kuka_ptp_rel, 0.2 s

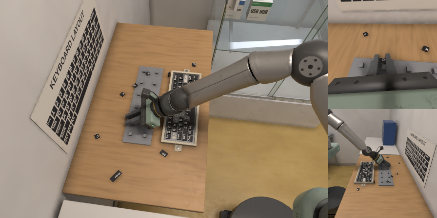R joints 58 59 37 93 100 13 28, 695 -272 873, 81 13 -57, 16 -99 0, 15. Torso joints 520. Base. Camera 514 108 1652, 7 -49 -87, -99 -13 -1

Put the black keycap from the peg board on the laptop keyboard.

PTP_REL {A1 0.04, A2 -0.25, A3 -0.01, A4 0.28, A5 0.33, A6 0.05, A7 -0.23}
GRIP(0.4)
